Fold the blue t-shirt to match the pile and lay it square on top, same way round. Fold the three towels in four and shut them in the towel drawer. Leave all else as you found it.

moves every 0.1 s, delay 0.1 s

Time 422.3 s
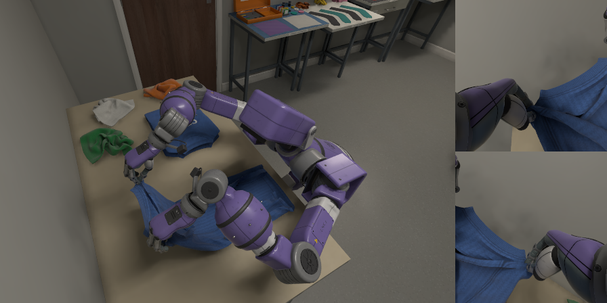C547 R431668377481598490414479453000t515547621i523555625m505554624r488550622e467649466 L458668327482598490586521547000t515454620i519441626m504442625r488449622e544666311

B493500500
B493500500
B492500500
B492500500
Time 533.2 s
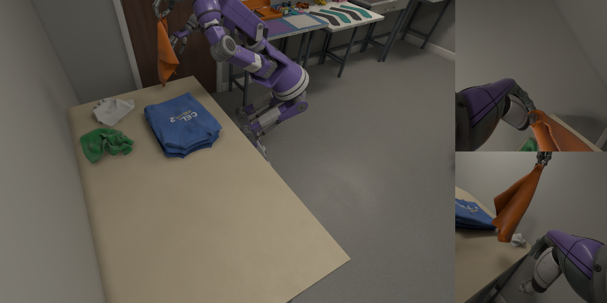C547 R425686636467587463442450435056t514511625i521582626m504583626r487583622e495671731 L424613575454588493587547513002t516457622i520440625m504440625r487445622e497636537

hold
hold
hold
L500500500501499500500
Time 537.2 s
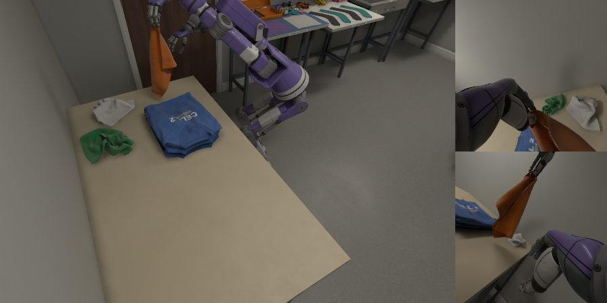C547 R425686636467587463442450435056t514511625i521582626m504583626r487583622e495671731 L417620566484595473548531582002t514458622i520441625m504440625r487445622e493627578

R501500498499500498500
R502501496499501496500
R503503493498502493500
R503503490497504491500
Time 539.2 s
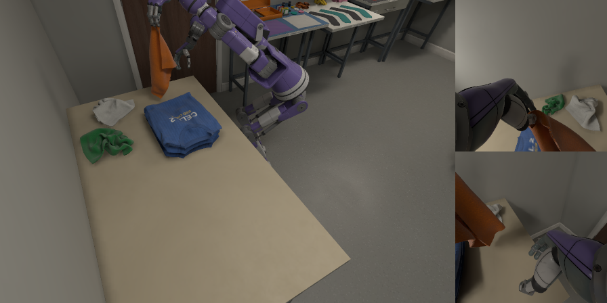C547 R438695605507581442407526524057t514511625i521582626m504583626r487583622e473657701 L417620566484595473548531582002t514458622i520441625m504440625r487445622e493627578

R499506493499531502500e493486468
R496506496499531507500
R494504499498528512500
R494501500497525518500
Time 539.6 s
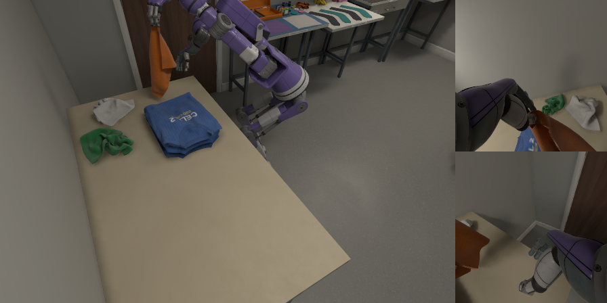C547 R436697602480579443426526562057t514511625i521582626m504583626r487583622e469651688 L417620566484595473548531582002t514458622i520441625m504440625r487445622e493627578

R494498500496520523500e498491471
R495495498494516526500e498493473
R497492496492511527500e499496472
R501489494491506526500e499499476
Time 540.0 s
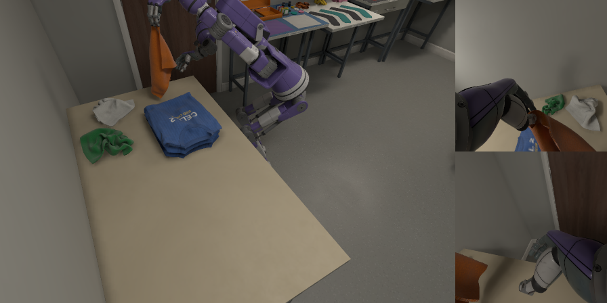C547 R432695602438560450443509582057t514511625i521582626m504583626r487583622e468649676 L417619566484595473548531582002t514458622i520441625m504440625r487445622e493627578

R505488494490503524500e499500480
R508489494490500521500e500500482
R508491493491498518500e500500485
R508492494492497514500e500501489
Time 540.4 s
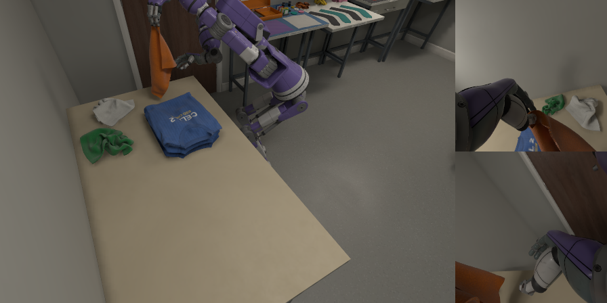C547 R433690600422533447444502583057t514511625i521582626m504583626r487583622e468648668 L417619566484595473548531582002t514458622i520441625m504440625r487445622e493627578

R507494496494498510500e500501491
R505496497495498507500e500500494
R503498498
hold
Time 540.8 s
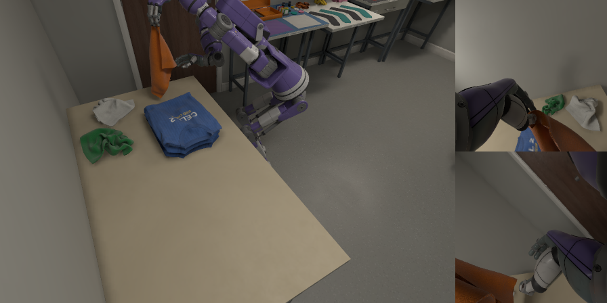C547 R435686597420514441441500581057t514511625i521582626m504583626r487583622e468648664 L417619566484595473548531582002t514458622i520441625m504440625r487445622e493627577

hold
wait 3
R500501497500501500500
R500502494500502501500
R500503490500503501500e501502483
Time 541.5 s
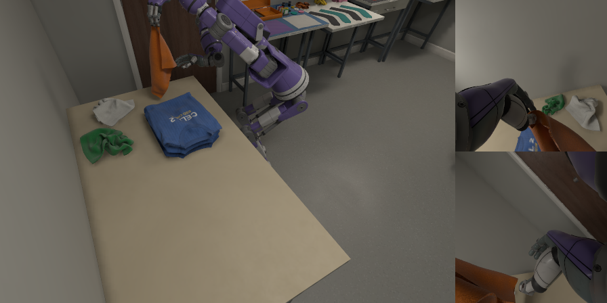C547 R436687597420514442441500581057t514511625i521582626m504583626r487583622e468648664 L417620566484595473548531582002t514458622i520441625m504440625r487445622e493627577

R500503487500504501500t501501500m500499500r500499500e503500477
R500504483499506501500e505499470
R500505480499507501500e505503468
R498505479499507501500t500505500i500497500m500499500e505507469
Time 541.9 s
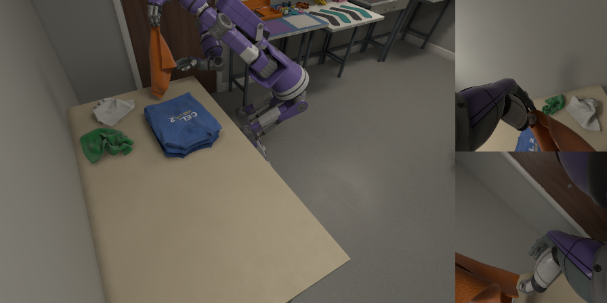C547 R435688591416512447447500585056t515511625i521582626m504582626r487582622e469649655 L417619566484595473548531582002t514458622i520441625m504440625r487445622e493627577

R496505479500508501500t500501500i500498500r500499500e506507470
R494505479500508501500t500505499i500497499m500498499e508507469
R492505481499509501500t500500499i500499500m500499500r500498500e508508472
R488504483499509501500t500499500r500499500
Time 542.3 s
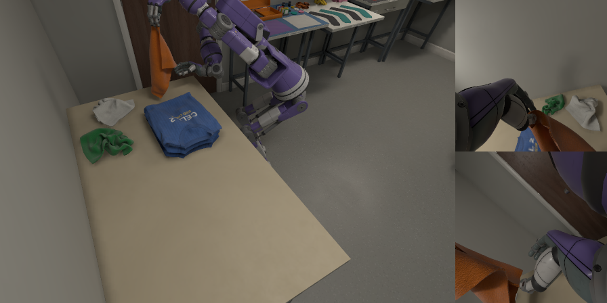C547 R433690583410511457457499590049t515516624i521579625m504580625r487582622e471652642 L417620566484595473548531582002t514458622i520441625m504440625r487445622e493627578

R486502485499507501500t500499500i500499500m500498500r500498500
R484502488500504501500i500499500m500498500e500515490
R482501490t500502500i500498500m500498500r500497500e497517497
R480502491t500506500i500497500m500498500r500498500e495519501
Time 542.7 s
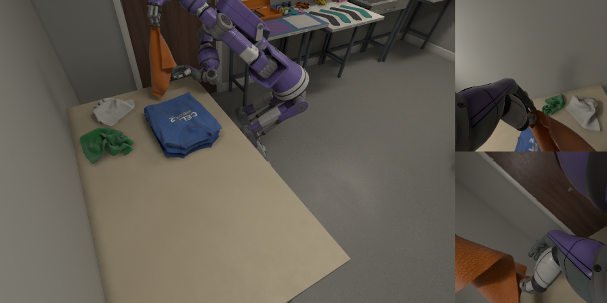C547 R427691577407509466465500594049t515515624i521579625m504579625r487579622e473657633 L417620566484595473548531582002t514458622i520441625m504440625r487445622e493627578

R481501492t500502500i500498500r500498500e496516501
R484500494t500505500i500497500m500498500r500494500e497512501
R486500496t500499500i500499500m500499500r500498500e498509501
R489500497r500501500e498509501
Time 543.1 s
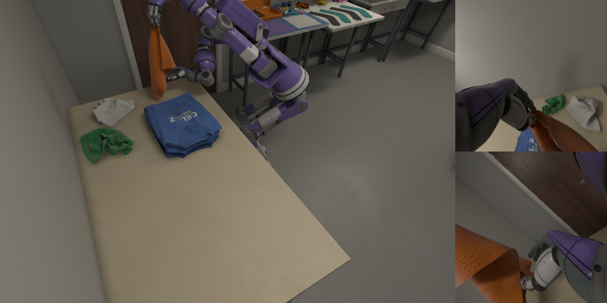C547 R420691574407509466465500594042t515519624i521575625m504576625r487575622e472663633 L417620566484595474548531582002t514458622i520441625m504440625r487445622e493627578

R492500498i500501500e498508501
Rr500501500
R499500500
R500499500
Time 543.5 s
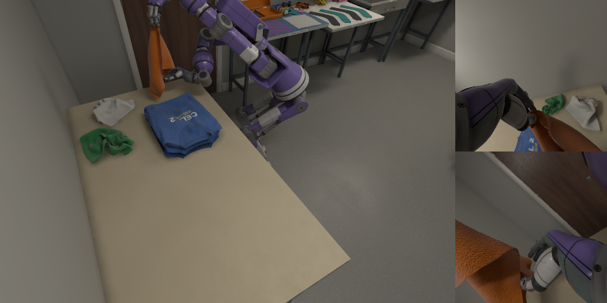C547 R417692573407509465465500594044t515517624i521576625m504576625r487577622e471666634 L417620566484595474548531582002t514458622i520441625m504440625r487445622e493627578

hold
hold
hold
hold
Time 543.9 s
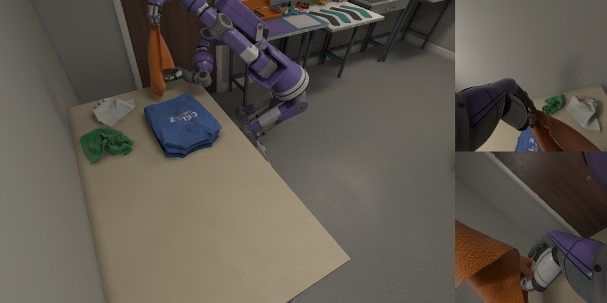C547 R417691573407509465465500594044t515517624i521576625m504576625r487577622e471666634 L417620566484595473548531582002t514458622i520441625m504440625r487445622e493627578

hold
hold
hold
hold
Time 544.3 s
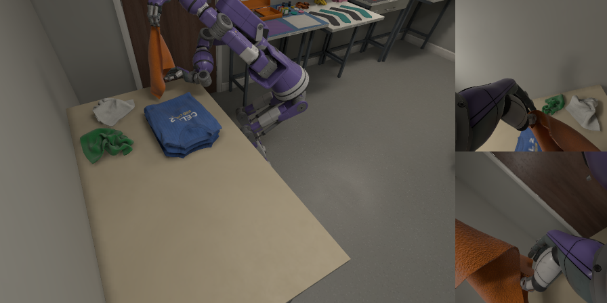C547 R417691573407509465465500594044t515517624i521576625m504576625r487577622e471666634 L417620566484595473548531582002t514458622i520441625m504440625r487445622e493627578

hold
hold
hold
hold
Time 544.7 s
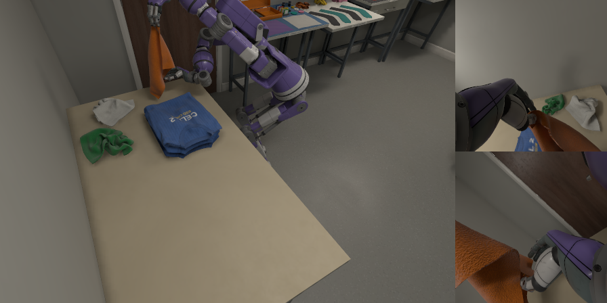C547 R417691573407509465465500594044t515517624i521576625m504576625r487577622e471666634 L417620566484595473548531582002t514458622i520441625m504440625r487445622e493627578

hold
hold
hold
hold
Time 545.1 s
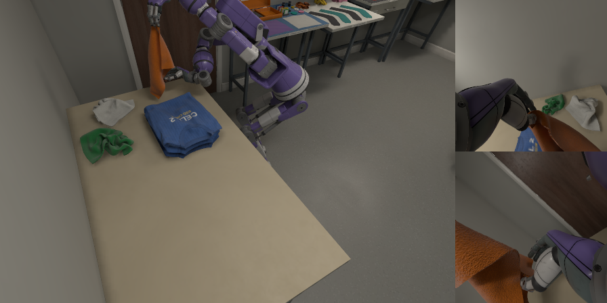C547 R417691573407509465465500594044t515517624i521576625m504576625r487577622e471666634 L417620566484595473548531582002t514458622i520441625m504440625r487445622e493627578

hold
hold
hold
hold
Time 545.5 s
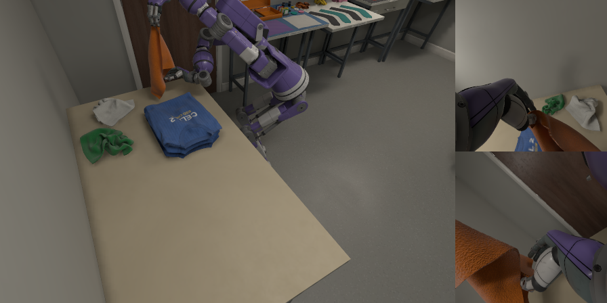C547 R417691573407509465465500594044t515517624i521576625m504576625r487577622e471666634 L417620566484595473548531582002t514458622i520441625m504440625r487445622e493627578

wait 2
R500501500r500499500
R499502500r500498500e499506500
R499504500t500506500i500497500m500498500r500494500e498510502
R498504500t500502500i500498500r500498500e498510502
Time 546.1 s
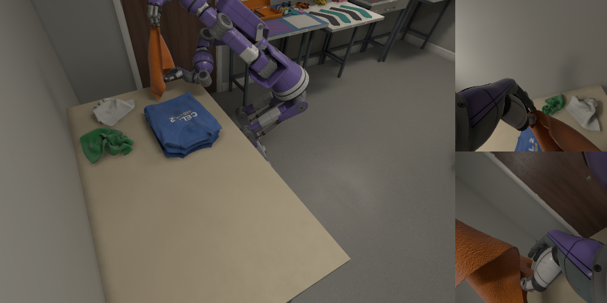C547 R417692573407509465465500594044t515517624i521576625m504576625r487576622e471667634 L417620566484595473548531582002t514458622i520441625m504440625r487445622e493627578

R498504500t500507499i500496499m500498499r500496500e498510502
R497504500t501517496i500490498m500494498r500496500e498510502
R497503500t500502500i500497500m500496500r500499500e498510503
R496502500t500505499i500497500r500497500e499507501
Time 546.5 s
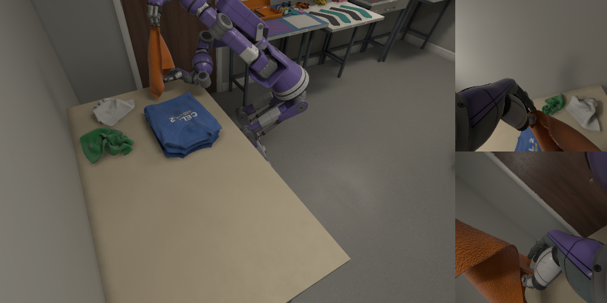C547 R416693573407509465465500594030t516527623i521570624m504573624r487570622e470671635 L417620566484595473548531582002t514458622i520441625m504440625r487445622e493627578

R497501501t499494502i500502501m500501501r500499500e499506502
R498501501t500501500i500499500m500499500r500497500e499505501
R499500500t501512497i500493499m500496499r500497500e499505501
R499500500t500501500i500499500m500499500r500499500
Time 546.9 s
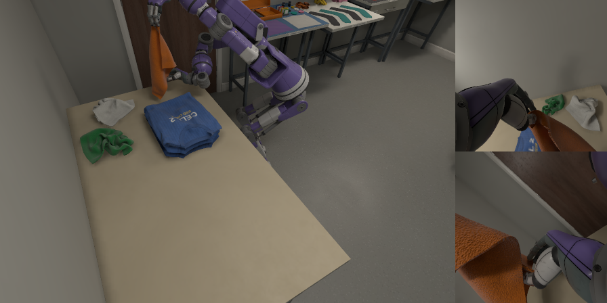C547 R415694574407509465465500594027t515527623i521569625m504571625r487568622e470674636 L417619566484595473548531582002t514458622i520441625m504440625r487445622e493627577

Rt499494502i500502501m500500501r500503500
Rm500501501r500503500
Rt500495501
Ri500501500
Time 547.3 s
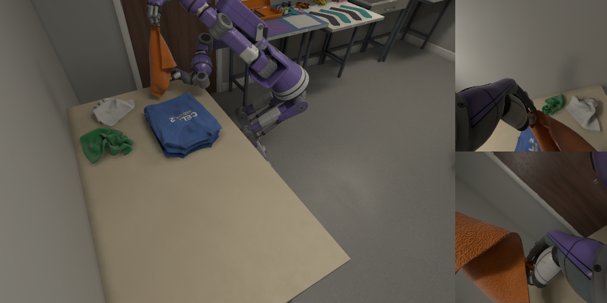C547 R414694574407509465465500594027t515527624i521568625m504569625r487569622e470674636 L417620566484595473548531582002t514458622i520441625m504440625r487445622e493627578

hold
hold
hold
hold
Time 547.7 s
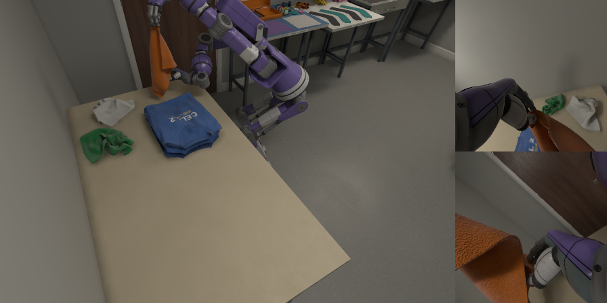C547 R414694574407509465465500594029t515525624i521569625m504569625r487569622e470674636 L417620566484595473548531582002t514458622i520441625m504440625r487445622e493627578

hold
hold
hold
hold
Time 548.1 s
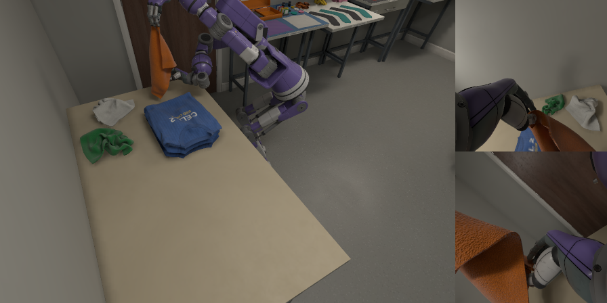C547 R414694574407509465465500594029t515525624i521569625m504569625r487569622e470674636 L417620566484595473548531582002t514458622i520441625m504440625r487445622e493627578

hold
hold
hold
hold
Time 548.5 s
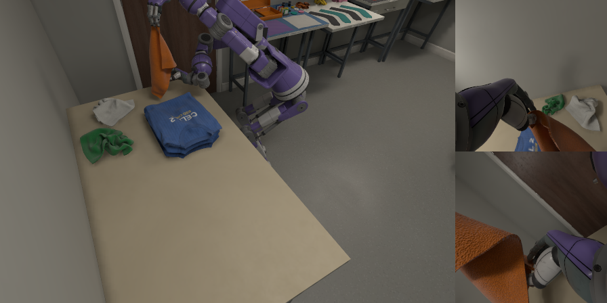C547 R414694574407509465465500594029t515525624i521569625m504569625r487569622e470674636 L417620566484595473548531582002t514458622i520441625m504440625r487445622e493627578

hold
hold
hold
hold
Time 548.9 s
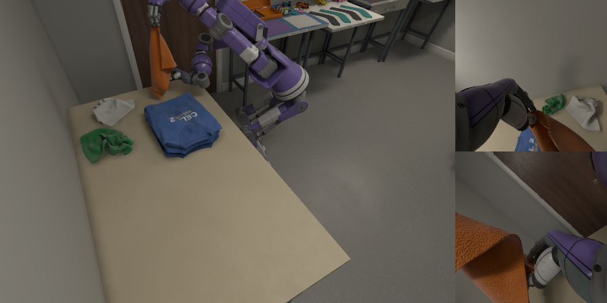C547 R414694574407509465465500594029t515525624i521569625m504569625r487569622e470674636 L417620566484595473548531582002t514458622i520441625m504440625r487445622e493627578

hold
hold
Rt500504499i500498499m500499499r500495500
Rt501510498i500494499m500497499r500494500
R500499500t501516496i500491498m500495499
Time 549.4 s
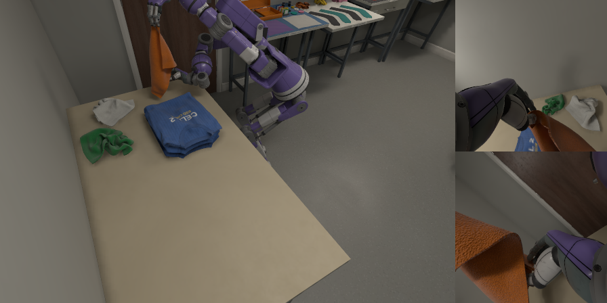C547 R414694574407509465465500594026t515527624i521567625m504569625r487567622e470674636 L417620566484595473548531582002t514458622i520441625m504440625r487445622e493627578

Rt500497501i500501501m500499501r500503500
Rt499496502i500502501m500500501r500499500
Rt500500501i500499500m500499500r500497500
Rt501513496i499492498m500496498r500495500
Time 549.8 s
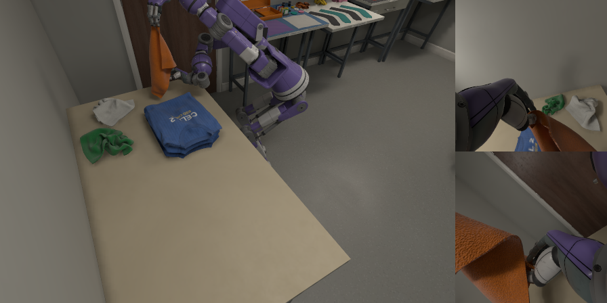C547 R414694574407509465465500594020t515530624i521565625m504566625r487565622e470674636 L417620566484595473548531582002t514458622i520441625m504440625r487445622e493627578

R500499500t500498500i500500501m500498500r500501500
Rt499496501i500503501m500501501r500499500
R500499500t500501500i500500499m500500501r500498500
Rt501514496i500493497m500497498
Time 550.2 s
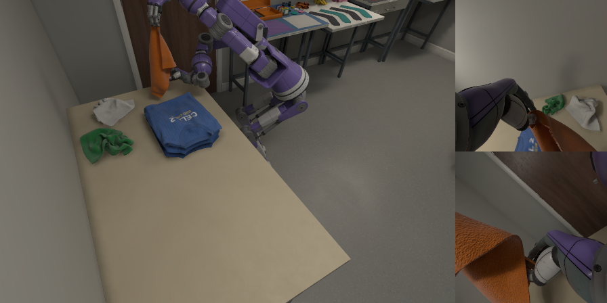C547 R414694574407509465465500594015t515533623i521563625m504564625r487563622e470674636 L417620566484595473548531582002t514458622i520441625m504440625r487445622e493627578

Rt502518494i500490497m500495498
R500499500t499494503i500504502m500499501r500501500
Rt499492503i500505502m500502502r500499500
Rt500502500i500498500m500499500r500498500
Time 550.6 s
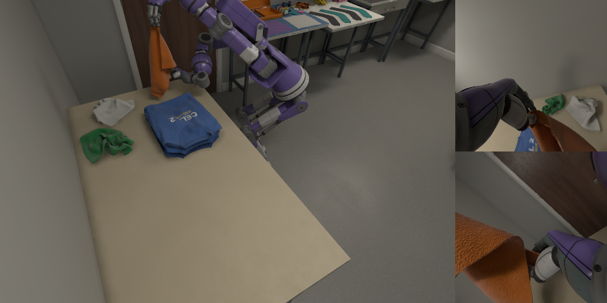C547 R414693574407509465465500594007t515540623i521561625m504562625r487561622e470674636 L417620566484595473548531582002t514458622i520441625m504440625r487445622e493627578

Rt502515494i500491497m500495498r500497500
Rt502517494i499490497m500494498
Rt501512495i499493498r500498500
R500499500t501512495i499492498m500497499
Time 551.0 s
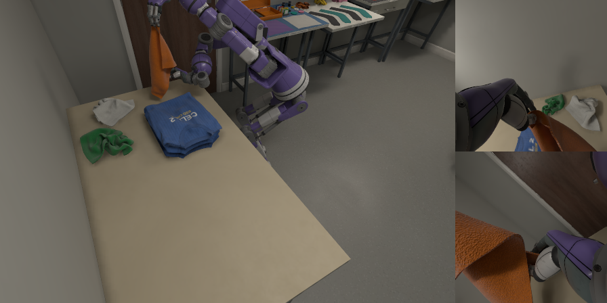C547 R414693574407509465465500594000t516544622i521558624m504558624r487558622e470674636 L417620566484595473548531582002t514458622i520441625m504440625r487445622e493627578

Rt501512495i500491497m500497499
Rt502513495r500499500
R500499500m500496499r500499500
Ri500491497r500499500
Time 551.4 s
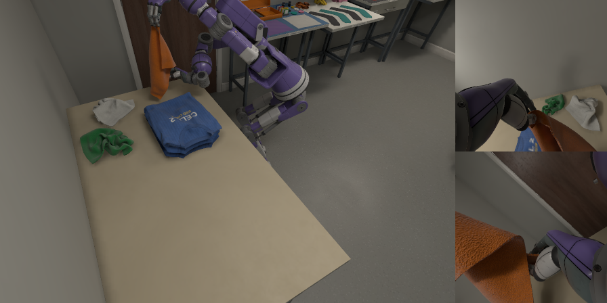C547 R414693574407509465465500594000t516544622i521558624m504558624r487556622e470674636 L417620566484595473548531582002t514458622i520441625m504440625r487445622e493627578

R500499500i499490497r500499500
Rt501514494r500499500
Rm501496498r500499500
Ri500489496r500499500
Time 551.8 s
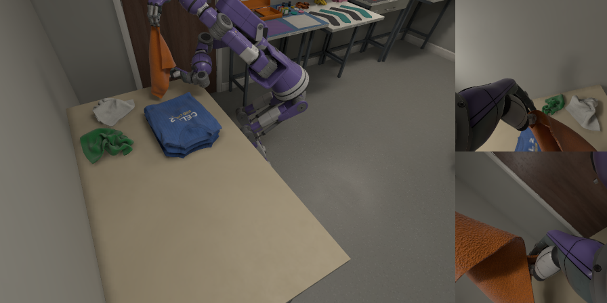C547 R414693574407509465465500594000t516544622i520558625m504557624r487555622e469674636 L417620566484595473548531582002t514458622i520441625m504440625r487445622e493627578

hold
hold
hold
hold
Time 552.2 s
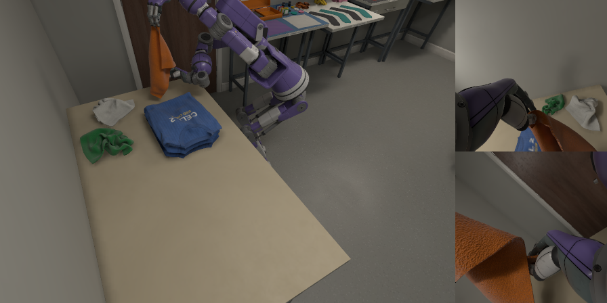C547 R414693574407509465465500594000t516544622i521558625m504557624r487554622e469674636 L417620566484595473548531582002t514458622i520441625m504440625r487445622e493627578

hold
hold
hold
hold
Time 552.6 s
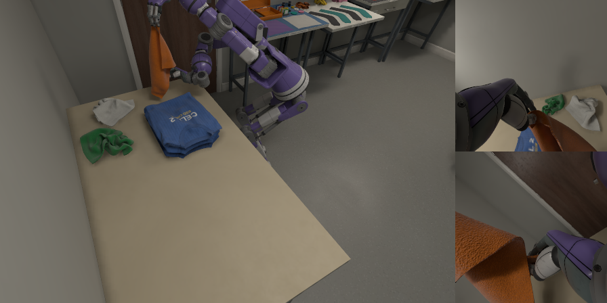C547 R414693574407509465465500594000t516544622i521558625m504557624r487554622e469674636 L417620566484595473548531582002t514458622i520441625m504440625r487445622e493627578

hold
R500498503501500500500 L500500500500501500500
R500497507503499499500 L501500500500502500500
R499496511504498498500 L501501500500503500500
R499495514506497498500e493494519 L501501500500503501500
R499493518508496498500e491496527 L502501500500504501500
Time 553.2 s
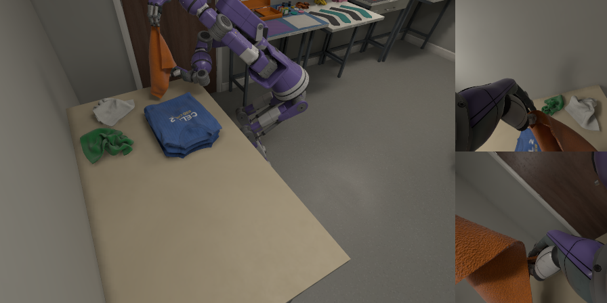C547 R414692576407511464464497593000t516544622i521558625m504557624r487554622e468672639 L418620566483595474550531581002t514458622i520441625m504440625r487445622e493627574

R499491522509495497500 L503501500500506500500
R499489525510494497500 L503502500499507500500e501501477
R498487528512494497500 L503502500499507501500
R498486529513494496500 L504502500500507501500
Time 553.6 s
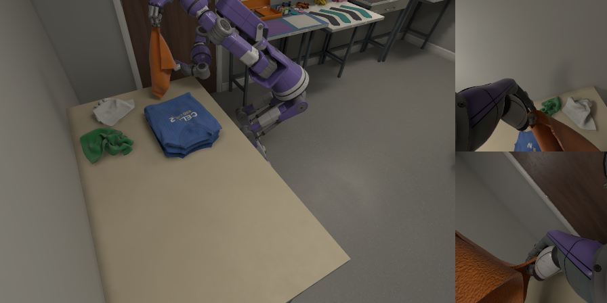C547 R414689584411519460457487589000t517544622i521558625m504557624r487554622e465668651 L418620566480595474556532577002t515458622i520441625m504440625r487445622e492628565

R498485529513493496500 L503502501500508500500
R499484528513493496500 L503502500500508500500
R499485527513493496500 L504502501500508501500
R499484526513494496500 L504502500500508501500
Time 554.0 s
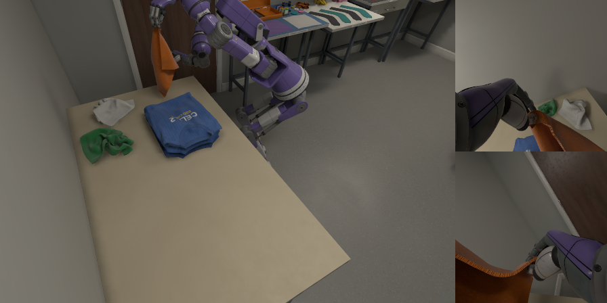C547 R414684595415530456449475582000t517544622i521558625m504557624r487554622e465658667 L419621566477594476562534571002t515458622i520441625m504440625r487445622e493630557

R498484527513494496500 L503502500499508501500
R499483526513493496500 L503502500499508500500
R499482526513493496500 L504502500500508500500
R500480524513493496500 L504501501500508501500
